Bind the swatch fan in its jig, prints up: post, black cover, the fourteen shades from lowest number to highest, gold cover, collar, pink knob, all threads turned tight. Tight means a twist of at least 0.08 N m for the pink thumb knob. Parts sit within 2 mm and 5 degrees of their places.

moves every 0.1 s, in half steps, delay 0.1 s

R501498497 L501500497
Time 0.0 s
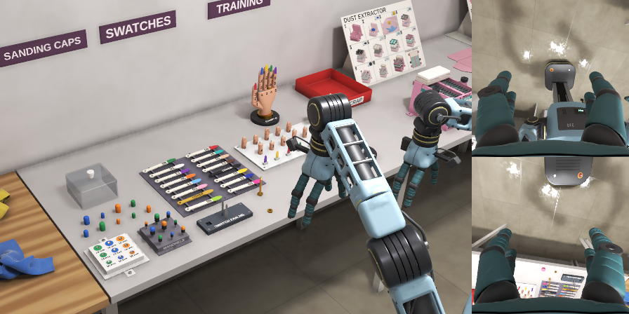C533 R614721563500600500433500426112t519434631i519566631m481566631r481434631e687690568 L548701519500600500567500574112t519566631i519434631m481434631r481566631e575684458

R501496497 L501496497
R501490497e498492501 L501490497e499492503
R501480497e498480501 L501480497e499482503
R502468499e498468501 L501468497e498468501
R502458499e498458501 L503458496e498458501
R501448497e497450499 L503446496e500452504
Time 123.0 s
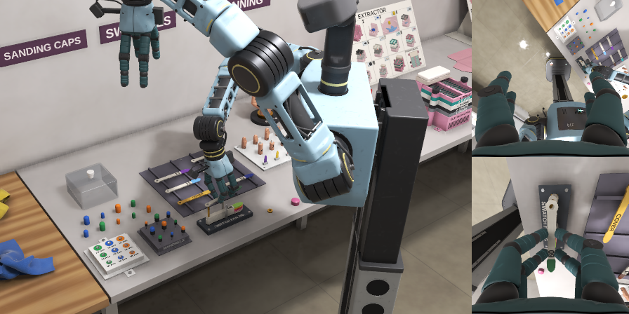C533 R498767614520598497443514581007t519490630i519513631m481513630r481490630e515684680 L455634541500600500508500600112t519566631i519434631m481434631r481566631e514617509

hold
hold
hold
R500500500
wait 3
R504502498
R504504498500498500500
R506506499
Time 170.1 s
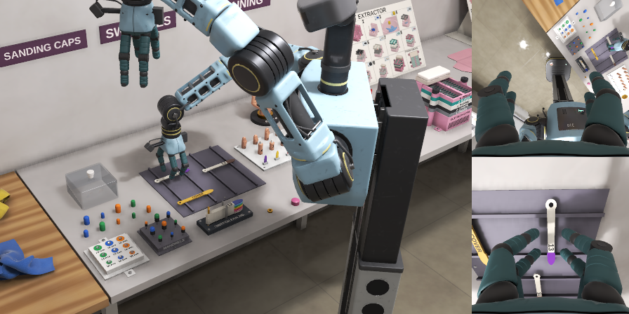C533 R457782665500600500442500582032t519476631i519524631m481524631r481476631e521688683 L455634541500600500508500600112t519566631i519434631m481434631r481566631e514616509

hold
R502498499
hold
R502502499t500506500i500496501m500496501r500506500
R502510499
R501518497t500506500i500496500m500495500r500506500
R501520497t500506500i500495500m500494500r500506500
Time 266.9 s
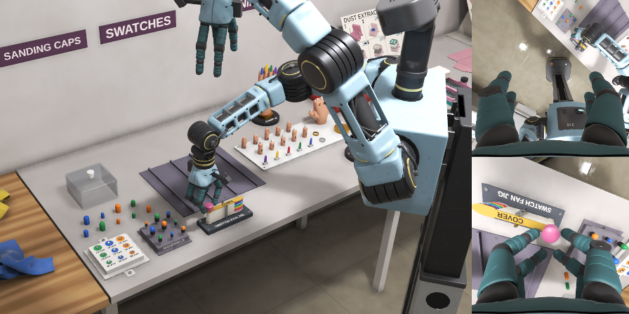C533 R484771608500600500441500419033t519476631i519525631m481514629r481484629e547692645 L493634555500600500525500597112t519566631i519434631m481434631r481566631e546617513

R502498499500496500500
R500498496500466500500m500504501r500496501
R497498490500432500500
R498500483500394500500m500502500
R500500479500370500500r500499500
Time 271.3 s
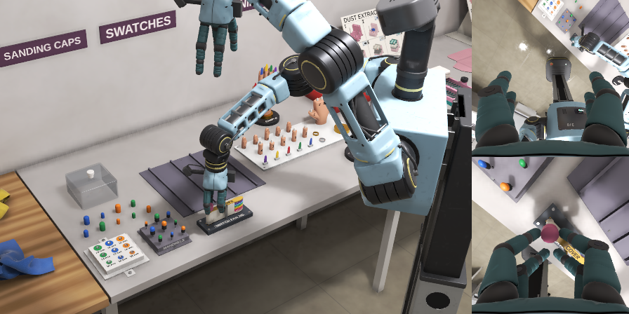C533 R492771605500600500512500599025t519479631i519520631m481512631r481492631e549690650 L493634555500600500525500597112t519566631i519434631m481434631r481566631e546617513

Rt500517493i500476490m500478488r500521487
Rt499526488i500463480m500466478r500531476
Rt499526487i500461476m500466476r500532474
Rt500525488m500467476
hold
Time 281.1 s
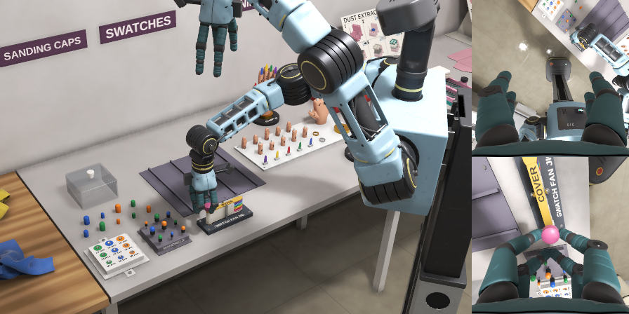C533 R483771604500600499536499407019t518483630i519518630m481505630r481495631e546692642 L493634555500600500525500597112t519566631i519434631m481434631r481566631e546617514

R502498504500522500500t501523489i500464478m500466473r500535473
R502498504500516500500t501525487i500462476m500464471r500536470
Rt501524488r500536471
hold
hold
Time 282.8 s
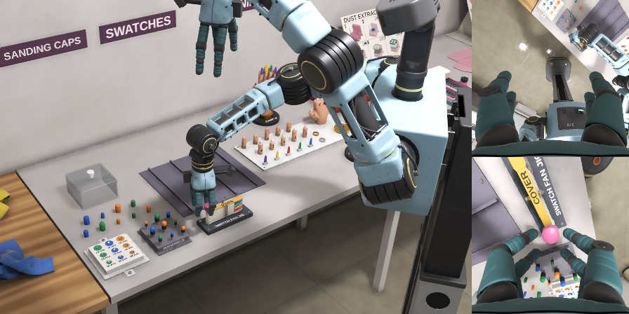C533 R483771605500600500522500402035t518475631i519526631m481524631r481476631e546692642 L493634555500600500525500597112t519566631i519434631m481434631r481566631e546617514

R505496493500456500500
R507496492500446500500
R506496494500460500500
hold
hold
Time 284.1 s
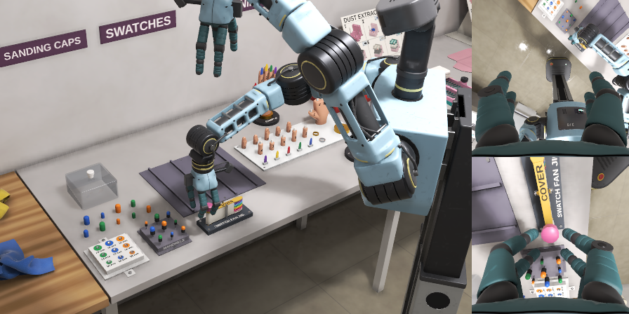C533 R483771603500600500546500411034t518475631i519525631m481525631r481475631e546692642 L493634555500600500525500597112t519566631i519434631m481434631r481566631e546617514

hold
Rt500505500i500496500m500495500r500505500
hold
Rt500505500i500496500
Rt500505500i500496500m500495500r500505500
Rt500505500i500496500m500496500r500505500
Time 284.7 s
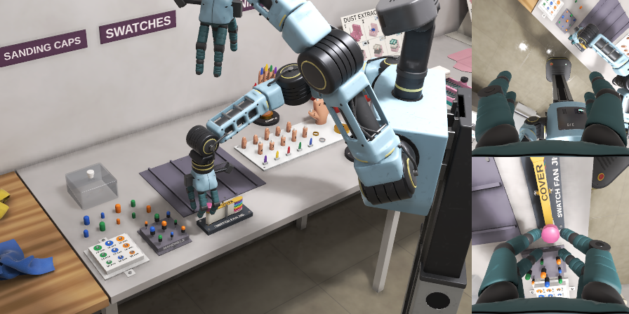C533 R483771603500600500546500411025t518480631i519521631m481520631r481479631e546692642 L493634555500600500525500597112t519566631i519434631m481434631r481566631e546617514

Rt501500500i500501500m500496500
Ri500501500m500496500r500505500
Rm500496500r500505500
Rm500496500
Rm500496500r500505500
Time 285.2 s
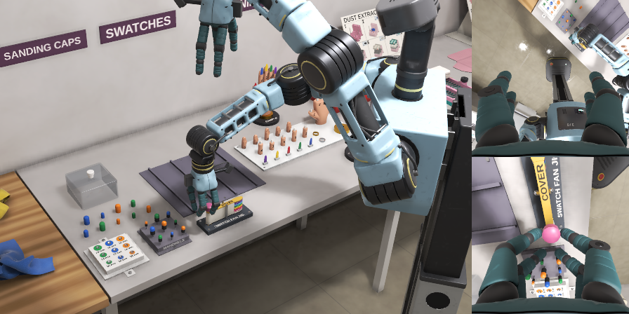C533 R483771603500600500546500411025t519481631i519522631m481514631r481486631e546692642 L493634555500600500525500597112t519566631i519434631m481434631r481566631e546617514

Rm500496500r500505500
Rm500496500
Rm500496500r500505500
Rm500496500r500505500
Rm500496500
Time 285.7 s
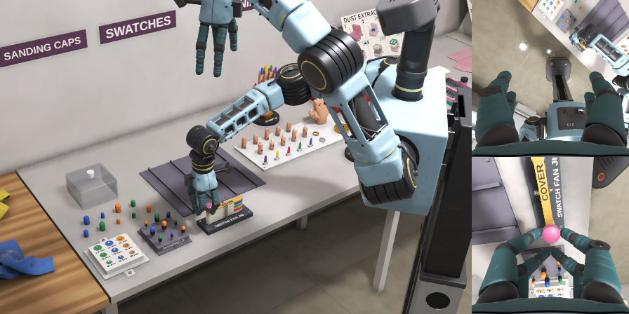C533 R483771603500600500546500411025t519481631i519522631m481509631r481493631e546692642 L493634555500600500525500597112t519566631i519434631m481434631r481566631e546617514

Rt500506498i500492498m500493497r500507497
Rt500517493i500476490m500478487r500521487
Rt500526488i500463481m500467476r500533475
Rt500527486i500461477m500464472r500536471
Ri500461477
Rt499525487
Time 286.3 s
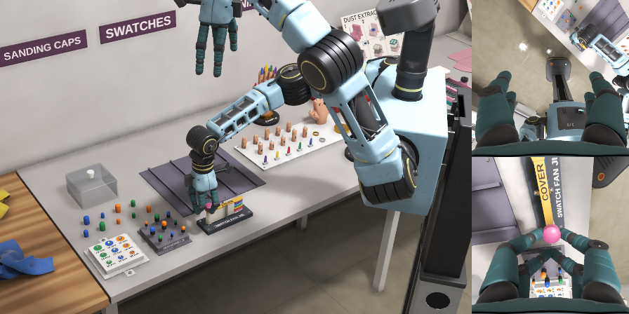C533 R483771604500600500546500411018t519485630i519519630m481505630r481496630e546692642 L493634555500600500525500597112t519566631i519434631m481434631r481566631e546617514

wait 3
R503498501500508500500
R502498504500518500500
R502498504500526500500
R502498504500528500500
R502498504500520500500
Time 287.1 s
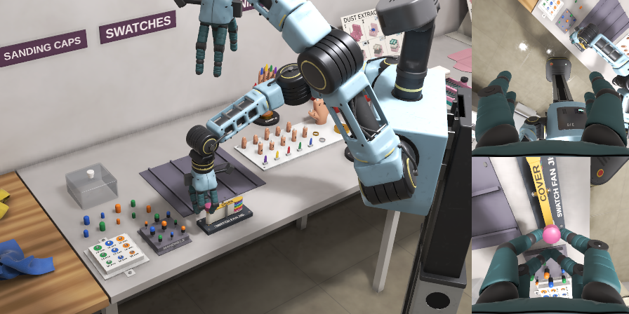C533 R483771604500600500539500408018t518485630i519519630m481505630r481496630e546692642 L493634555500600500525500597112t519566631i519434631m481434631r481566631e546617514

hold
hold
hold
hold
Rt500513495i500479491m500480489r500520488
Rt501500500i500501500m500499500r500499500
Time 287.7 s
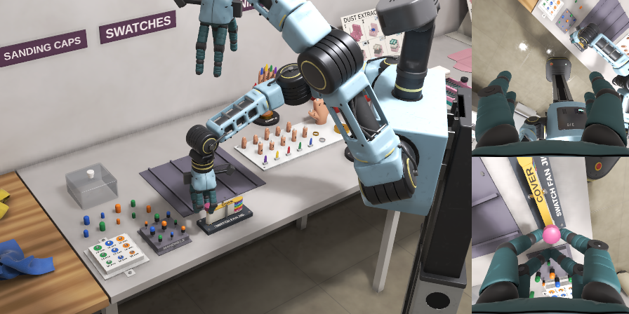C533 R483771604500600499531499405018t518485630i519519630m481505630r481496630e546692642 L493634555500600500525500597112t519566631i519434631m481434631r481566631e546617514

Rt500498500i500502500m500502500r500498500
Rt500496500i500504500m500504500r500496500
Rt500490500i500509500m500515500r500486500
Rt500489500i500509500m500516500r500483500
Rt500494500i500504500
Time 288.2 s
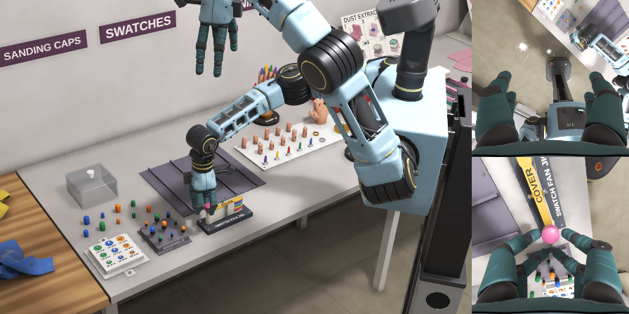C533 R483771604500600500531499405033t518477630i519526631m481514631r481487631e546692642 L493634555500600500525500597112t519566631i519434631m481434631r481566631e546617514

Rt500501500i500497500m500507500
Rr500496500
Rm500502500
R504498498500488500500
R504496495500466500500
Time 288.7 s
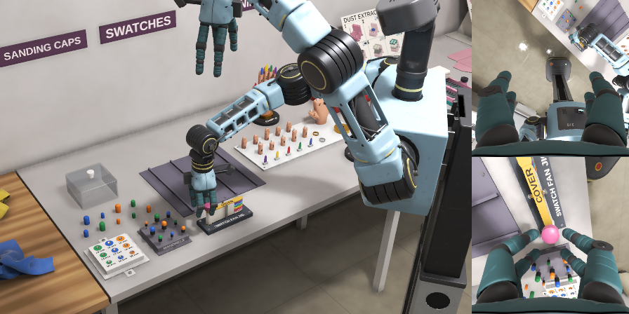C533 R483771604500600500531500405033t518475630i519525631m481524631r481476631e546692642 L493634555500600500525500597112t519566631i519434631m481434631r481566631e546617514

R505496493500458500500
R504496495500468500500t500499500
Rt500499500
Rt500499500
Rt500500501
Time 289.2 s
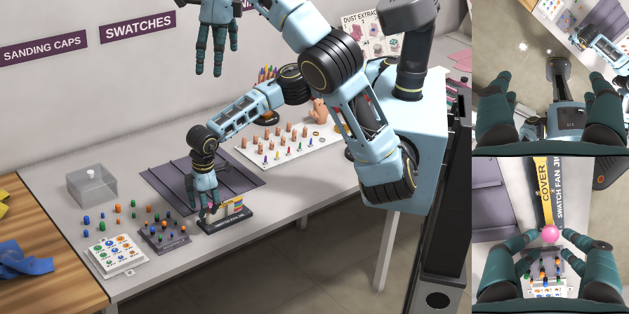C533 R484771603500600500549499413034t518475630i519525631m481525631r481475631e546692642 L493634555500600500525500597112t519566631i519434631m481434631r481566631e546617514

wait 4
R503500501
hold
hold
R502500499
hold
hold
hold
Rt501505499i500496500m500496500r500504500
Rt501505499
Rt500505500i500496500m500496500r500504500
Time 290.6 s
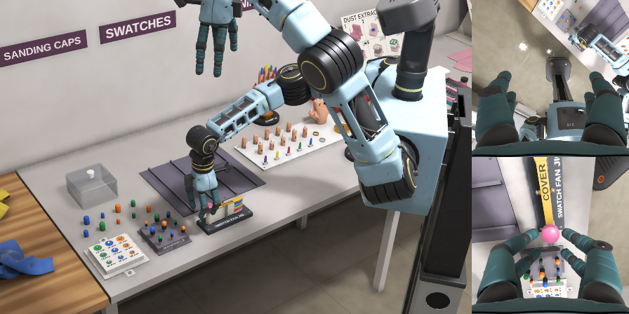C533 R483771603500600500549499413033t518475631i519525631m481525631r481475631e546692641 L493634555500600500525500597112t519566631i519434631m481434631r481566631e546617514

Rt500504500i500496500m500496500r500504500
Rt500504500i500496500m500496500r500504500
Rt500499500i500501500m500496500r500504500
Rm500496500r500504500
Rm500496500r500504500
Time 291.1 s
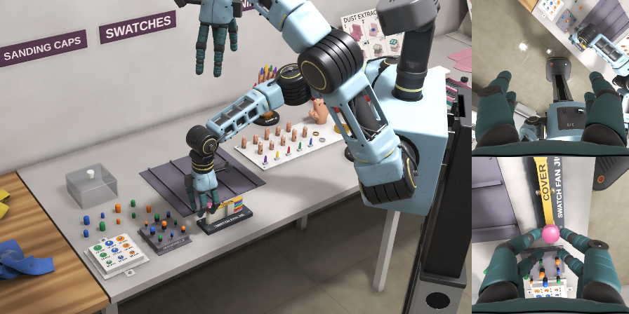C533 R483771603500600500549499413024t519481631i519521631m481518631r481482631e546692642 L493634555500600500525500597112t519566631i519434631m481434631r481566631e546617514

Rm500496500r500504500
Rm500496500r500504500
Rm500496500r500504500
Rm500496500r500504500
Rm500501500r500504500
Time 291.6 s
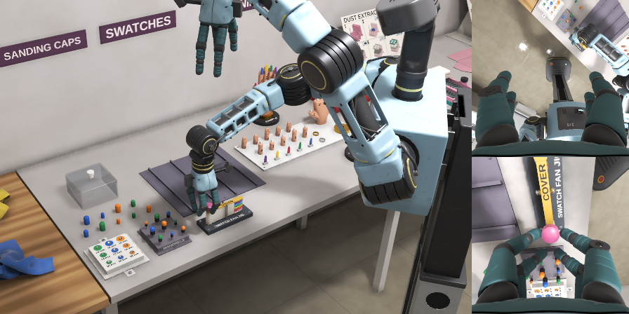C533 R483771603500600500549499413026t519479631i519522631m481513631r481488631e546692642 L493634555500600500525500597112t519566631i519434631m481434631r481566631e546617514

Rr500504500
Rr500504500
Rr500502500
Rt500510497i500485495m500485494r500513493
Rt500504500i500496500m500496500r500503500
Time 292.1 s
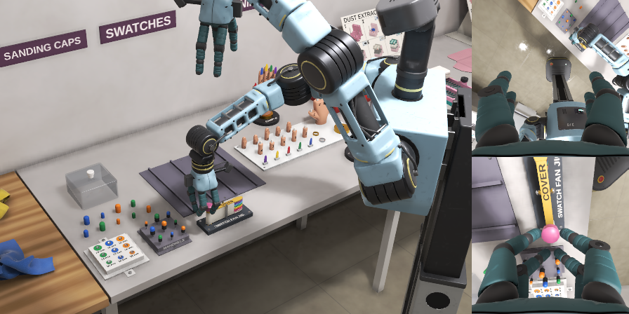C533 R483771603500600500549499413026t519479631i519522631m481513631r481493631e546692642 L493634555500600500525500597112t519566631i519434631m481434631r481566631e546617514

Rt500499500i500502500m500498501
Ri500502501m500498502
Rm500496500
Rm500495500
Rt500508498i500486496m500487494r500513494
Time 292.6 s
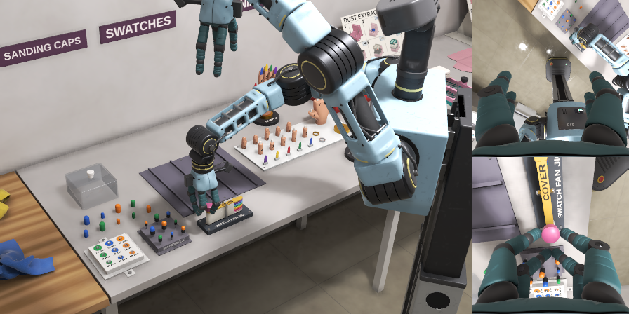C533 R483771603500600500549499413026t519480631i519522631m481509632r481495631e546692642 L493634555500600500525500597112t519566631i519434631m481434631r481566631e546617514

Rt500519493i500471487m500473483r500527483
Rt500502500i500495499m500494498r500505498
Rt500511496i500481492m500479489r500519489
Rt500521490i500467482m500467477r500532477
Rt500526486i500461476m500462469r500537470
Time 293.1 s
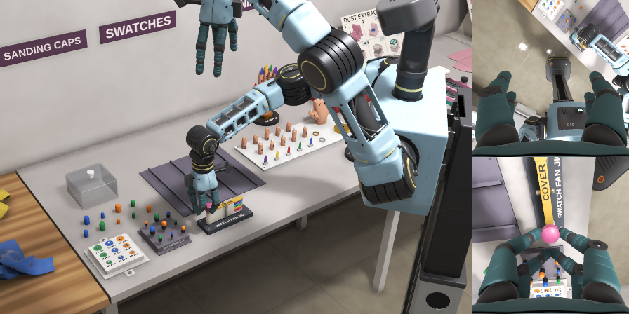C533 R483771603500600500549499413021t519482630i519518631m481506631r481496631e546692642 L493634555500600500525500597112t519566631i519434631m481434631r481566631e546617514

Rm500462470
Rt500519491i500468482m500468477r500531477
Rt500513495i500476489m500475485r500524485
R503498501t500509497i500481492m500480489r500519489
hold
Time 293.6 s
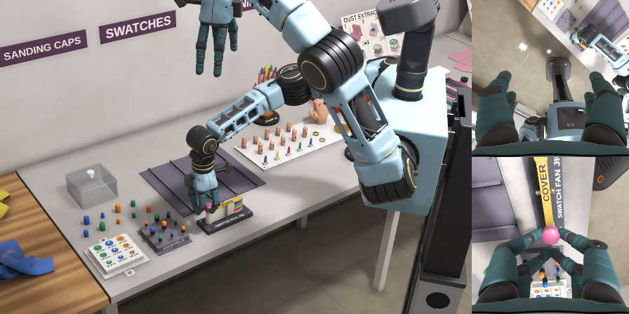C533 R484771603500600499549499413019t519483629i519518631m481506631r481496631e546692642 L493634555500600500525500597112t519566631i519434631m481434631r481566631e546617514

hold
R503498501501510502500
R502498504501520502500
R502498504500528500500
R500498504500528500500
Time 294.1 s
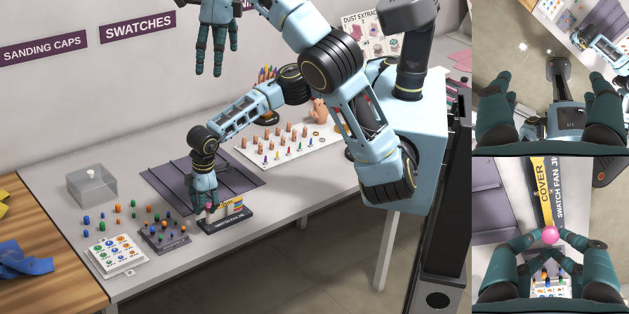C533 R483771604500600500544500410020t519482630i519518631m481506631r481496631e546692642 L493634555500600500525500597112t519566631i519434631m481434631r481566631e546617514

R501498502500520500500
hold
R503498501t500513495i500479491m500478487r500521487
Rt500515494i500475489m500474484r500525484
Rt500518493i500472486m500470481r500528481
Rt500520491i500468483m500467477r500531477
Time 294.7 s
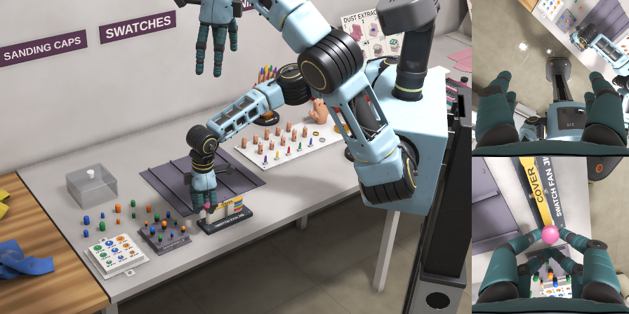C533 R483771604500600500534500406019t518482630i519518630m481506631r481496631e546692642 L493634555500600500525500597112t519566631i519434631m481434631r481566631e546617514

R504498500500492500500t500522490i500466481m500465475r500533475
R505498497500478500500i500465480m500465474r500534474
R505498497500472500500t500523489i500465479m500464473r500534473
Ri500464478m500464472r500535472
R504498498i500463478
Rt501524488i500463477m500463471r500536471
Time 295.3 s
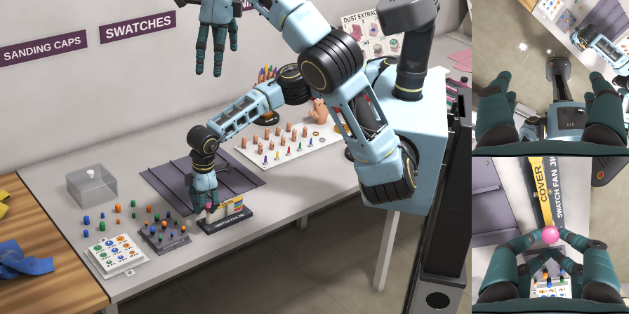C533 R484771604500600499544499410019t518483630i519518630m481506631r481496631e546692642 L493634555500600500525500597112t519566631i519434631m481434631r481566631e546617514

Ri500462476m500462470r500536470
Rr500537470
hold
hold
Rt500513495i500479491m500478488r500521488
Rt499500500i500501500m500499500r500499500
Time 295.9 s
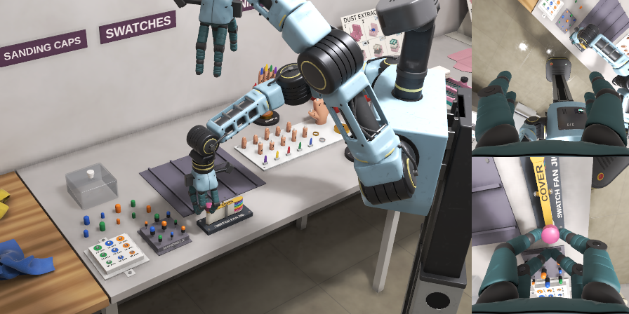C533 R484771604500600499546499411018t519483629i519518630m481506631r481496631e546692642 L493634555500600500525500597112t519566631i519434631m481434631r481566631e546617514

Rt500498500i500502500m500502500r500498500
Rt500496500i500503500m500504500r500496500
Rt500489500i500509500m500515499r500485499
Rt500488501i500511500m500518500r500481500
Rt500494501i500505500m500515499
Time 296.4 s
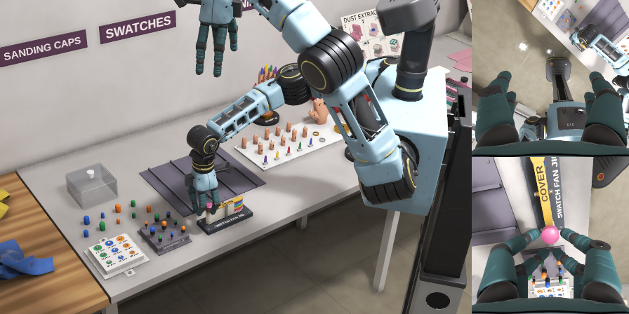C533 R484771604500600500546500411034t519475630i519525631m481515632r481487631e546692642 L493634555500600500525500597112t519566631i519434631m481434631r481566631e546617514

Rt500502501i500499500
R503492501
R503482501m500501500
R503464501i500499500
R502446499
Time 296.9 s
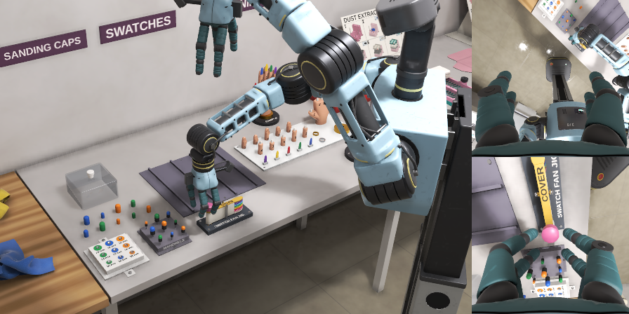C533 R484770604500600500546500411036t519474631i519526631m481526631r481474631e546692642 L493634555500600500525500597112t519566631i519434631m481434631r481566631e546617514

R503432501
R504426500
R502432499
R502448499
R503466501
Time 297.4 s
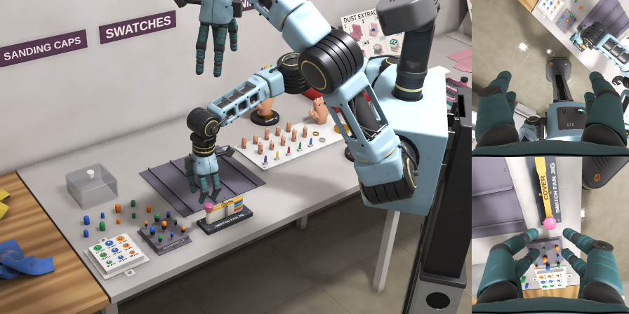C533 R484757604500600500546500411035t519474631i519526631m481526631r481474631e546686646 L493634555500600500525500597112t519566631i519434631m481434631r481566631e546617514

hold
R503490501500498500500
hold
hold
hold
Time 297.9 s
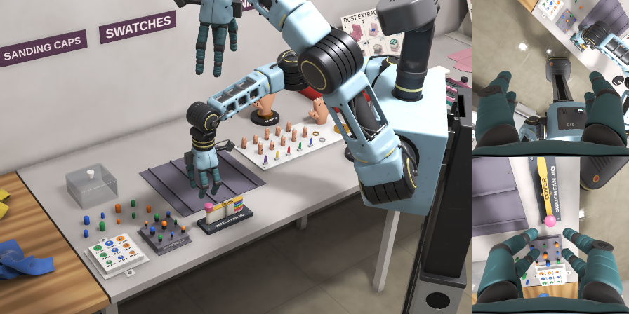C533 R484754604500600500546500411035t519474631i519526631m481526631r481474631e546684647 L493634555500600500525500597112t519566631i519434631m481434631r481566631e546617514

hold
hold
hold
hold
hold
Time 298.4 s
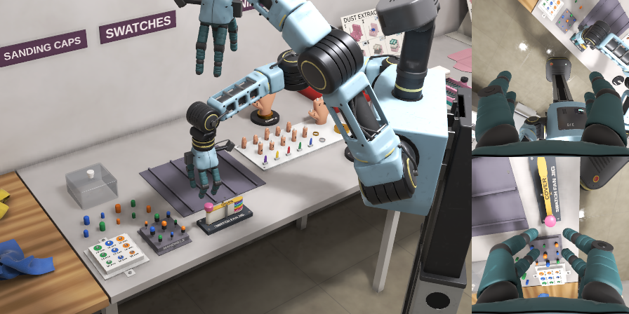C533 R484754604500600500546500411035t519474631i519526631m481526631r481474631e546684647 L493634555500600500525500597112t519566631i519434631m481434631r481566631e546617514

hold
hold
hold
hold
hold
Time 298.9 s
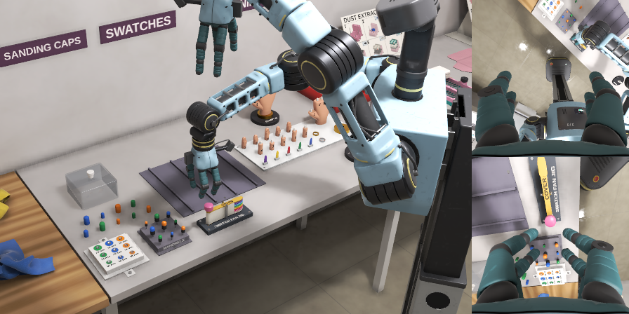C533 R484754604500600500546500411035t519474631i519526631m481526631r481474631e546684647 L493634555500600500525500597112t519566631i519434631m481434631r481566631e546617514

done
